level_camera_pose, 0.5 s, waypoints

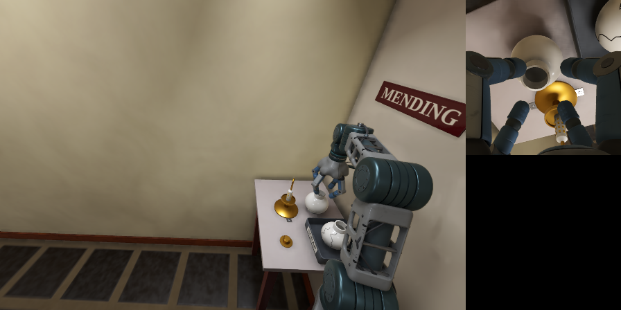R 396 533 529, -1 100 -1, -92 -1 -39, 60, tips 0 -40 158, 40 0 158, 0 40 158, -39 0 157. Base. Camera 691, 0 56 83, 100 0 0
R599633382499600499408499461060t500500500i500500500m500500500r500500500 B500500500

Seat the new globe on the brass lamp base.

R599635385500600500408500462060i499500500m500499500
